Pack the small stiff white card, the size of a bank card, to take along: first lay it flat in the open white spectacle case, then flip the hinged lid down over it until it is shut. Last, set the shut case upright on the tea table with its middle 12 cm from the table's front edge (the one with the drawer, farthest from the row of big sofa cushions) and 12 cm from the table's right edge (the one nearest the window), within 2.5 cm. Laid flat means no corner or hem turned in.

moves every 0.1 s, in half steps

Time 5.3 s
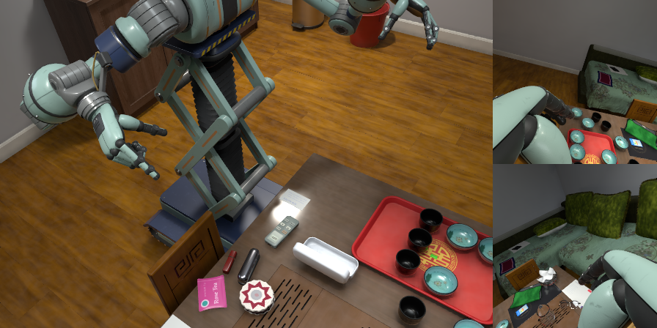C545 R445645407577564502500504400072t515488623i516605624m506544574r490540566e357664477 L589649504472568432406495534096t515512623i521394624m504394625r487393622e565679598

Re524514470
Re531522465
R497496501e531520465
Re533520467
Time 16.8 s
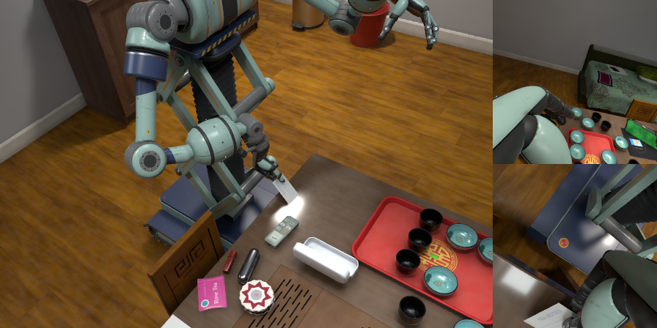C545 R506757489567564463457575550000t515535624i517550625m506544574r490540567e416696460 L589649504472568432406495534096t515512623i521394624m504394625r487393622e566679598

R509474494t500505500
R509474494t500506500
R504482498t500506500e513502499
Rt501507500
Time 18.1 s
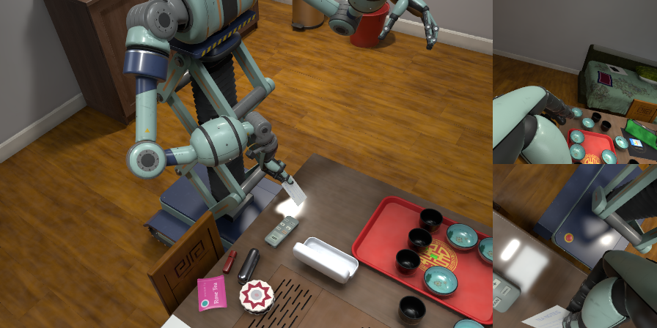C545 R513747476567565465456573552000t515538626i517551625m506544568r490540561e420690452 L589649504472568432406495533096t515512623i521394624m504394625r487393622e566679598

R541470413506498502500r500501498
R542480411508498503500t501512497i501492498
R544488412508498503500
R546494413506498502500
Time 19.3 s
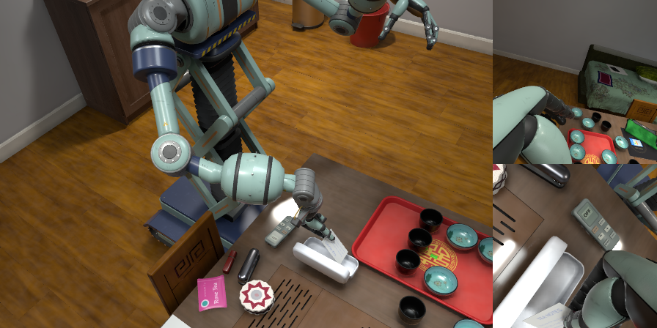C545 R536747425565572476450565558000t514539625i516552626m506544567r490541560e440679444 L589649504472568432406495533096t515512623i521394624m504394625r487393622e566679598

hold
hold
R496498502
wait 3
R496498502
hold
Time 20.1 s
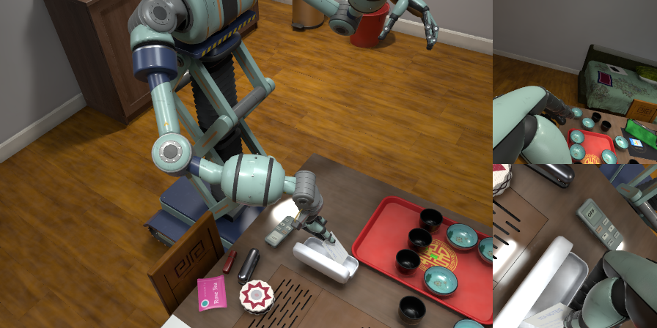C545 R536748424565572476451565558000t514539625i516552626m506544567r490541560e441679444 L589649504472568432406495534096t515512623i521394624m504394625r487393622e566679598

hold
hold
R497506501506502499500
R496516502510504499500
R498520503
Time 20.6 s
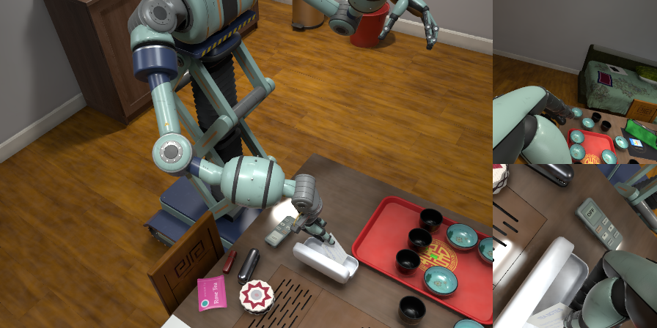C545 R535750424565572477452563561000t514539625i516552626m506544567r490541560e441679444 L589649504472568432406495534096t515512623i521394624m504394625r487393622e566679598

R498522503503502499500
R496522502
R496518502
R497512501
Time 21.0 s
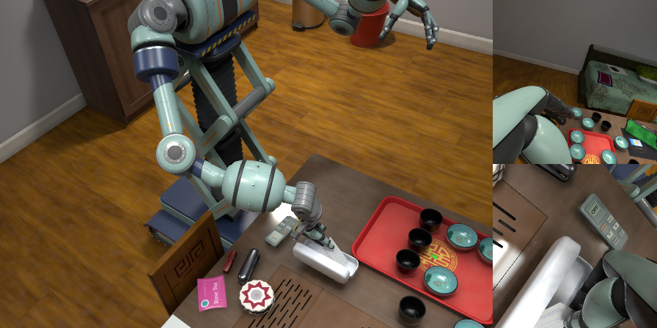C545 R535755424565573478452562563000t514539625i516552626m506544567r490541560e442681446 L589649504472568432406495533096t515512623i521394624m504394625r487393622e566679598

R499508502
hold
R496498502
hold
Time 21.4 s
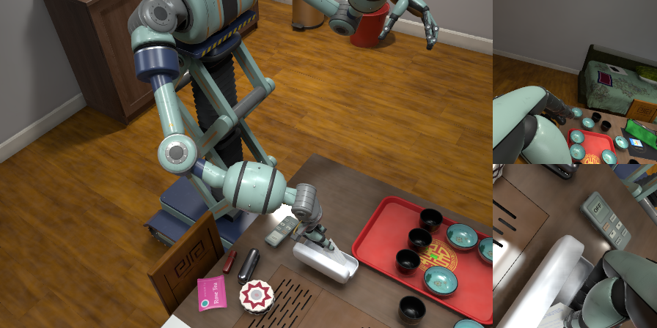C545 R536756424565573478452562562000t514539625i516552626m506544567r490541560e443682446 L589649504472568432406495534096t515512623i521394624m504394625r487393622e566679598

hold
R496498502i501491497
R495500504t501505498i501496498m500500502r500500502
R492502505t501497499i500504500m500500505r500499504
R491504506t501492499i499510500m500500506r500499506
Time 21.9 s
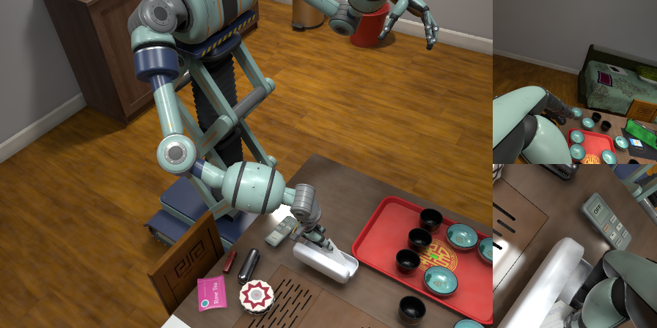C545 R535757425565573478452562562000t515539625i517554626m506543570r490541562e442682447 L589649504472568432406495534096t515512623i521394624m504394625r487393622e566679598

R490508508t501490499i499511499m500500505
R489510510i499508500
R485510512t500497500
R483506513
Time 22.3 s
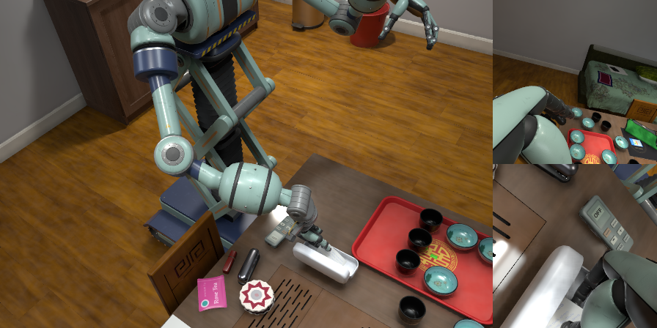C545 R532760427565573478452562562009t515530624i516563625m506544574r490540566e440683447 L589649504472568432406495534096t515512623i521394624m504394625r487393622e566679598

R481502514
R481492514500502500500
R485470512507512500500
R492452512513524501500
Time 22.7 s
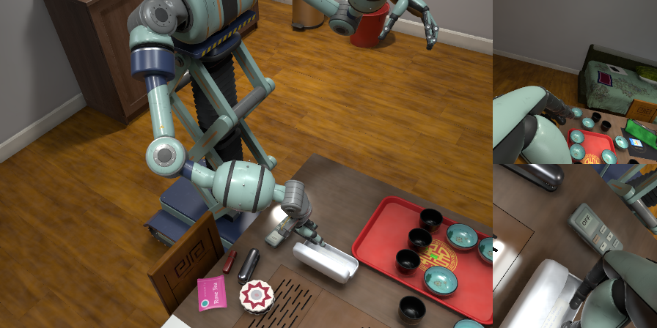C545 R529756429563574476456560568008t515530624i516563626m506544574r490540566e436683446 L589649504472568432406495534096t515512623i521394624m504394625r487393622e566679598

R497448508518530502500
R500454504518530502500
R501464498518530502500
R502472494518530502500
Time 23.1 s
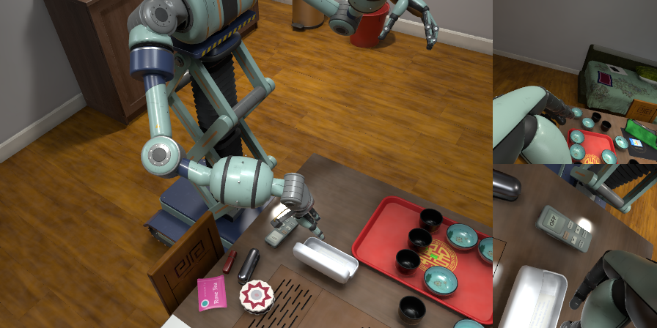C545 R530747429556578472473548583008t515530624i516563626m506544574r490540566e434681445 L589649504472568432406495534096t515512623i521394624m504394625r487393622e566679598

R501478491518530502500
R501484491516530501500
R502486489516530501500
R501486487518530502500
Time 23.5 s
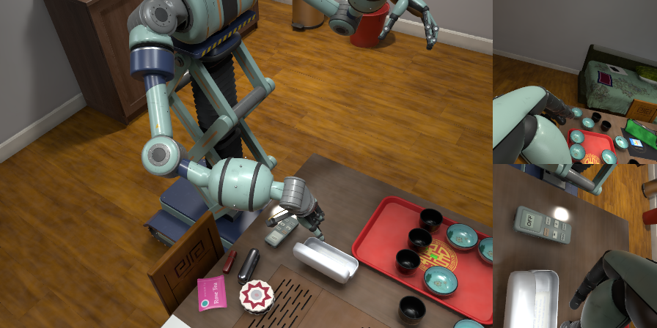C545 R530744426548583471493536593008t515530624i516563626m506544574r490540566e434681444 L589649504472568432406495534096t515512623i521394624m504394625r487393622e566679598

R500488486517530504500
R500488486516530501500
R499490483516530501500
R496492481518530502500
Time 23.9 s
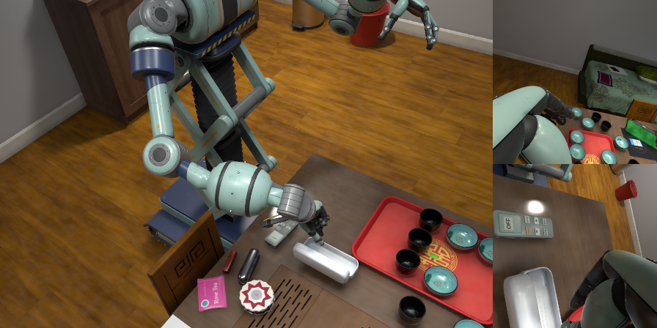C545 R530742422540587472515524596008t515530624i516563626m506544574r490540566e435681445 L589649504472568432406495534096t515512623i521394624m504394625r487393622e566679598

R495492478516530501500
R493492474516532501500
R490494475515530502500
R489496472518530502500
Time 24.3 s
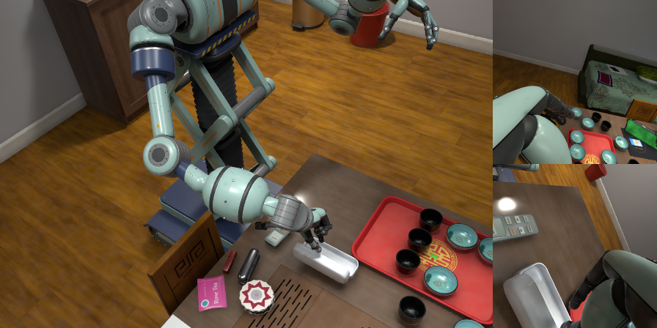C545 R529741417532591475537512592008t515530624i516563626m506544574r490540566e436681444 L589649504472568432406495534096t515512623i521394624m504394625r487393622e566679598

R489496472518530502500
R489496472515530502500
R489496472513528501500
R491494477512524500500
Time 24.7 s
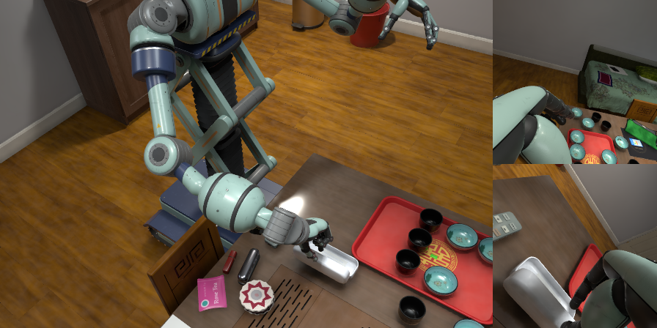C545 R527741410526595481556502583008t515530624i516563626m506544574r490540566e437680444 L589649504472568432406495534096t515512623i521394624m504394625r487393622e566679598

R492496490507514500500
hold
hold
hold
hold
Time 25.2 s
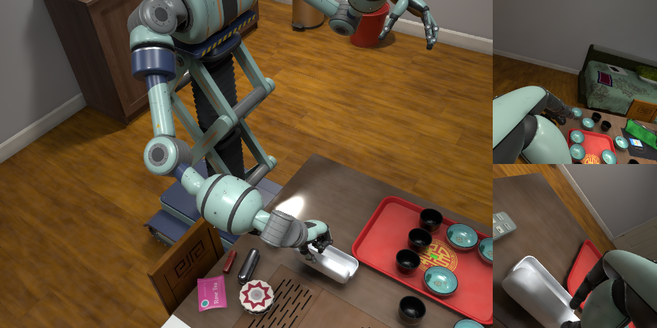C545 R526741409525595482559500580008t515530624i516563626m506544574r490540566e437680444 L589649504472568432406495534096t515512623i521394624m504394625r487393622e566679598

R496504495t500498500i500501500
R494510487t500495500i500505500
R495510492t500492500i500508500
R494510501t500491500i499510500
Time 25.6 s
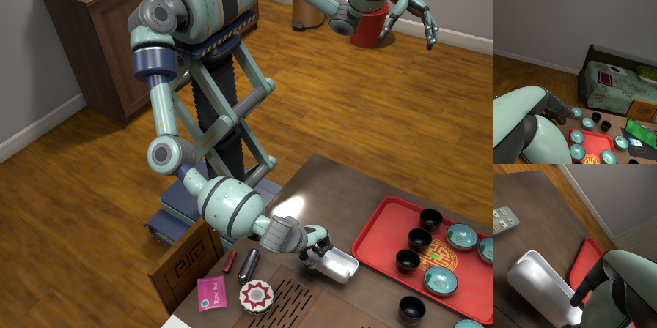C545 R526744407525595482559500581017t515525624i516569626m506544574r490540566e439680444 L589649504472568432406495533096t515512623i521394624m504394625r487393622e566679598

R495510504t500493500
R497508505
R498506503
R497504505
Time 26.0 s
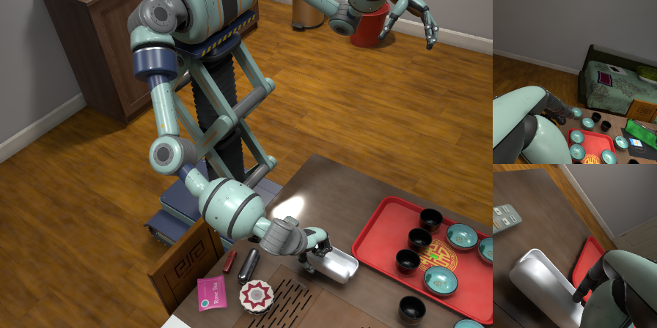C545 R526746407525595482559500581024t515519624i515574625m506544574r490540566e440680445 L589649504472568432406495534096t515512623i521394624m504394625r487393622e566679598

R500502507
R502502511
R505502515
R507502519i500503500
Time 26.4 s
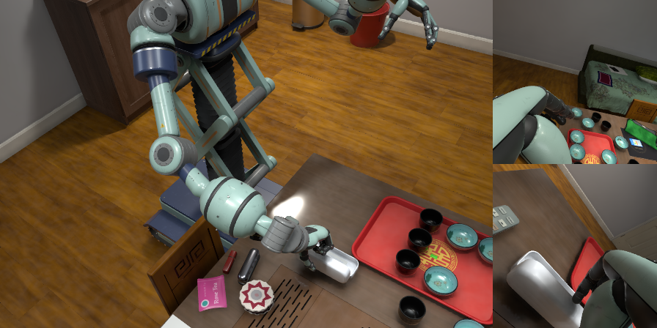C545 R527746409525595482559499580024t515519624i515572625m506544574r490540566e440681445 L589649504472568432406495534096t515512623i521394624m504394625r487393622e566679598

R509502520
R509504520
Ri501502501
R498504506
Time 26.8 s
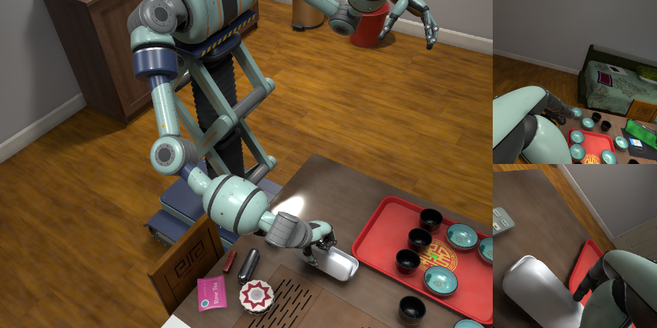C545 R529746412526595482559499581026t515519624i515576625m506544574r490540566e440682446 L589649504472568432406495534096t515512623i521394624m504394625r487393622e566679598

hold
hold
Ri501498500
Ri501497500
R498504506i501496500
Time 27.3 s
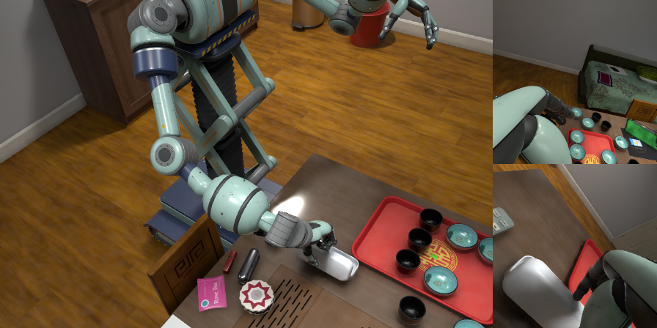C545 R529746412526595482559499581026t515519624i515577626m506544574r490540566e440682446 L589649504472568432406495534096t515512623i521394624m504394625r487393622e566679598

R502506511
R506506516494502506500i501496500
R510506521490502508500
R512508522486500510500
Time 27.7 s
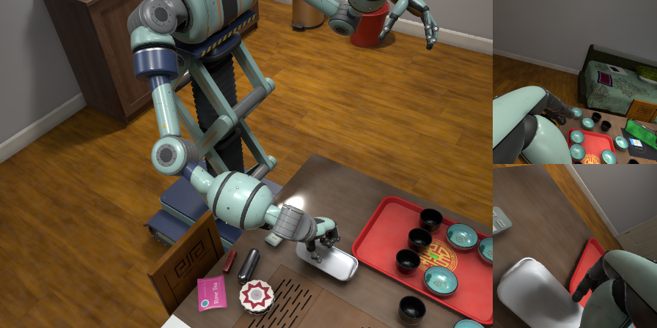C545 R532747415522595478560505580025t515519624i515574626m506544574r490540566e440683447 L589649504472568432406495534096t515512623i521394624m504394625r487393622e566679598

R513508525485500512500i500497499
R512506522485500512500
R512504522486500510500
R514498523488500507500
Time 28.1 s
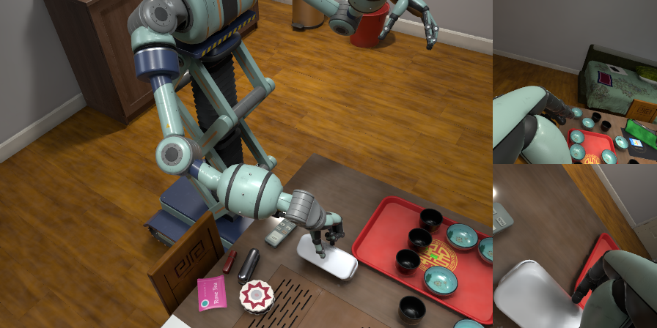C545 R535748419514594467558519579024t515519624i515572625m506544574r490540566e442683447 L589649504472568432406495534096t515512623i521394624m504394625r487393622e566679598

R514492526i500501500
R516492527501500498500
R515498529509500494500i500502501
R509508523511500490500
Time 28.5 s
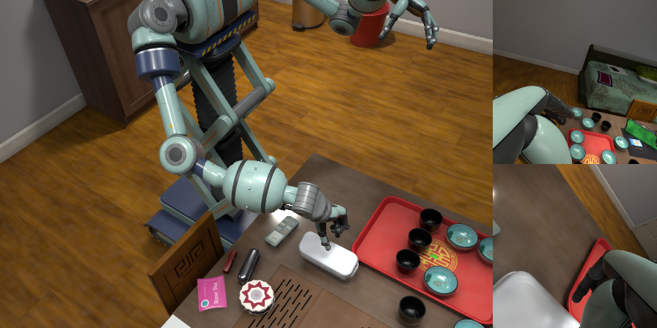C545 R539748425516594470559515579025t515519624i515574625m506544574r490540566e444684449 L589649504472568432406495534096t515512623i521394624m504394625r487393622e566679598

R506516516510500492500
R506516513510500492500
R504516512509500494500
R504516512
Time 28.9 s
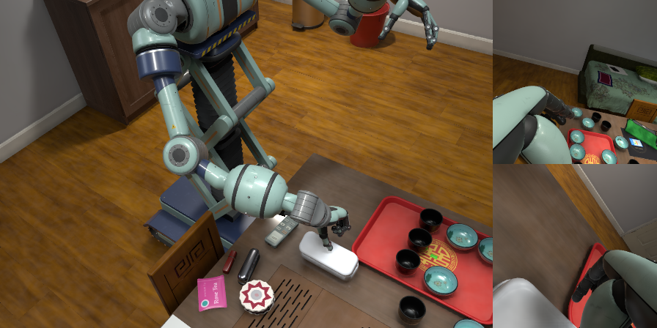C545 R541753427520595476559507580025t515519624i515575626m506544574r490540566e445686451 L589649504472568432406495533096t515512623i521394624m504394625r487393622e566679598

R504514512
R502514508
R500512507
R500506507
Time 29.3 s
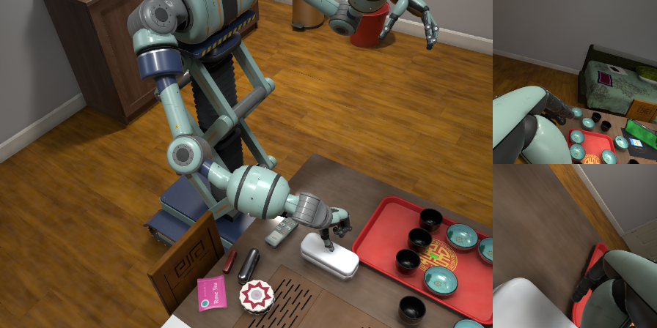C545 R542756429521595476559507580025t515519624i515575626m506544574r490540566e447687453 L589649504472568432406495533096t515512623i521394624m504394625r487393622e566679598

R498504503
R496502502
R496502502
hold
R497504501
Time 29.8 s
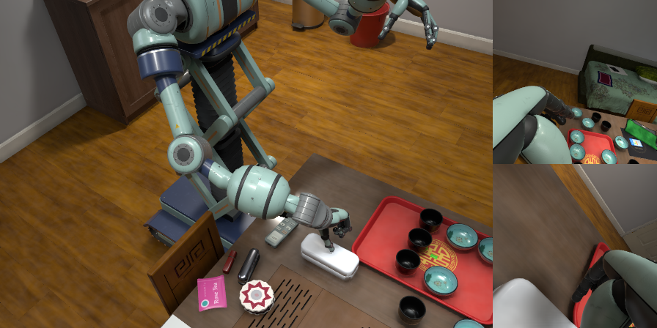C545 R542756429520595476559507580025t515519624i515575626m506544574r490540566e448688453 L589649504472568432406495534096t515512623i521394624m504394625r487393622e566679598

R497500501
R496496500t501501500
R492486495504500498500
R485476486506500494500
R474476474507500493500
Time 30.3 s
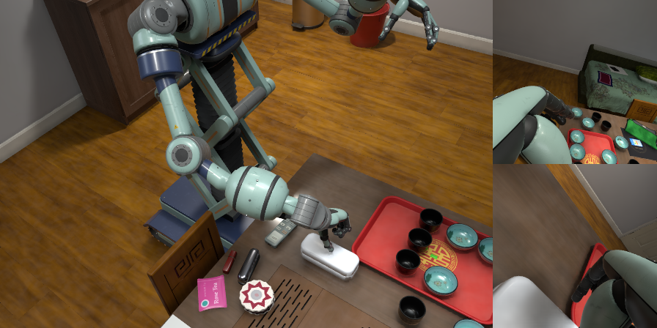C545 R541754427522595478559505580024t515519624i515575626m506544574r490540566e446687452 L589649504472568432406495534096t515512623i521394624m504394625r487393622e566679598

R468482465507500493500
R477490476
R492496495
hold
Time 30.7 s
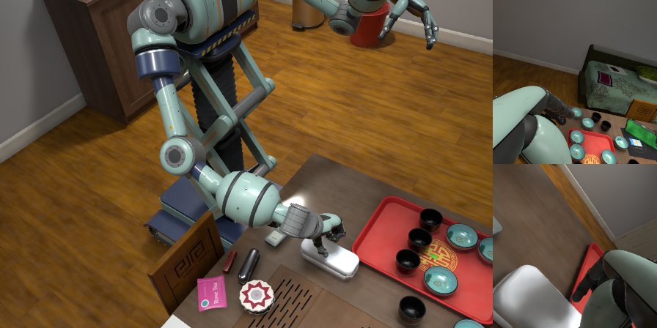C545 R537752422525595482559500581024t515519624i515574626m506544574r490540566e444686451 L589649504472568432406495534096t515512623i521394624m504394625r487393622e566679598

R497496501500502500500
hold
Rt500497500i500504500m500500503r500500501
Rt499488501i501514501m499504520r500498512
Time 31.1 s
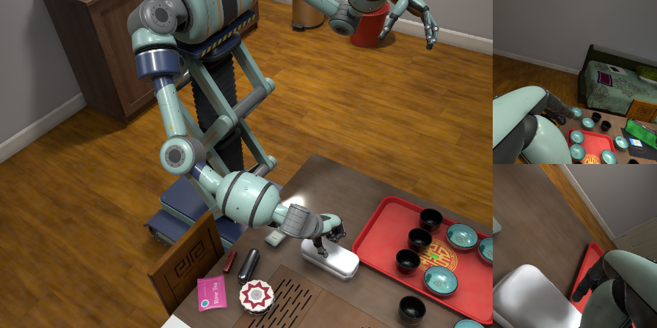C545 R537752422525595482560500580025t515519624i516575626m506543575r490540566e444686451 L589649504472568432406495534096t515512623i521394624m504394625r487393622e566679598

Rt500478501i501524500m498525542r498508536
Rt500476500i503522499m498549546r497542553
Rt500479497i502517497m499557530r496559544
Ri504509498m500536510r498556520
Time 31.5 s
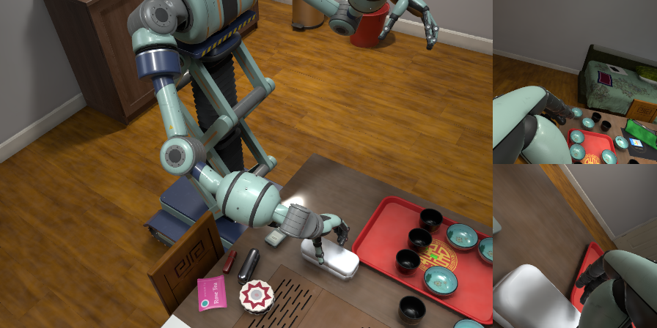C545 R537752422525595481560500580085t515494625i518601625m504586625r487573621e444686451 L589649504472568432406495534096t515512623i521394624m504394625r487393622e566679598

Rt500494498m500519500r501527502
Rm500508500r501514497
Rm500505500
R495508504m500502500
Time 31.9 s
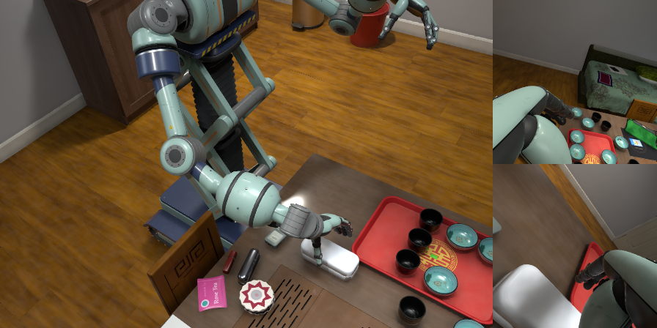C545 R537752422525595482560500580096t515488623i521606624m504606626r487605622e444686451 L589649504472568432406495534096t515512623i521394624m504394625r487393622e566679598

R492522505502500501500r500502500
R492528505
R495528504
R495528504
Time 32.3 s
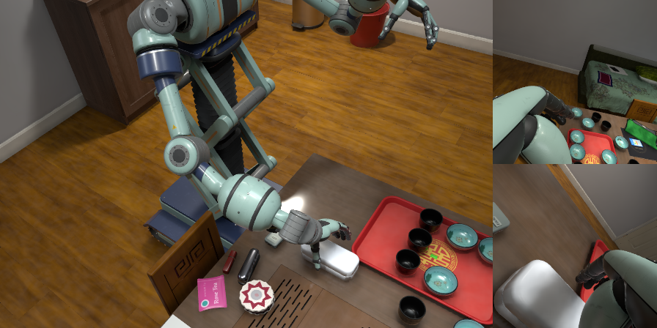C545 R536759422524595482560499580096t515488623i521606624m504606626r487607622e446687452 L589649504472568432406495533096t515512623i521394624m504394625r487393622e566679598

R495528504
R495526504
R495524504
R495514504
